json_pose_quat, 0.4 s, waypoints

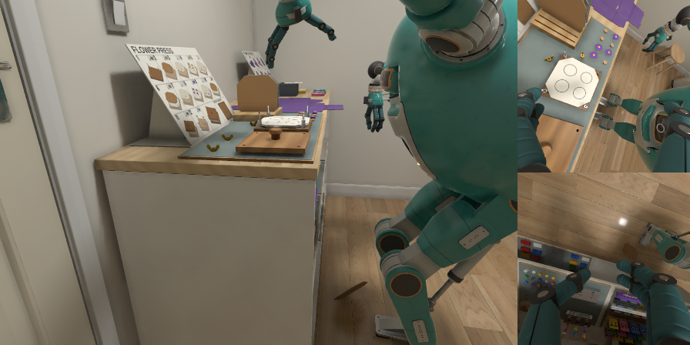R 138 -489 723, -1 1 -100, -36 93 1, 36, tips 0 -27 146, 12 26 146, -12 26 146. L 394 16 1032, -11 -55 -83, -89 -31 33, 126, tips 0 91 135, 12 -89 137, -12 -90 136. Base. Camera 295 923 1016, 23 -91 -34, -97 -23 -4
{"right": {"position": [0.138, -0.489, 0.723], "rotation": [0.002, 0.181, -0.983, -0.004], "gripper": 0.036, "thumb": [0.000, -0.027, 0.146], "index": [0.012, 0.026, 0.146], "middle": [-0.012, 0.026, 0.146]}, "left": {"position": [0.394, 0.016, 1.032], "rotation": [0.275, 0.801, -0.520, 0.108], "gripper": 0.126, "thumb": [0.000, 0.091, 0.135], "index": [0.012, -0.089, 0.137], "middle": [-0.012, -0.090, 0.136]}, "base": [0.000, 0.000, 0.000]}

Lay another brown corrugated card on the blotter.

{"right": {"position": [0.136, -0.437, 0.599], "rotation": [0.001, 0.241, -0.970, -0.003], "thumb": [0.000, -0.027, 0.145]}, "left": {"position": [0.406, -0.030, 1.046], "rotation": [0.401, 0.809, -0.398, 0.163], "middle": [-0.012, -0.091, 0.136]}}
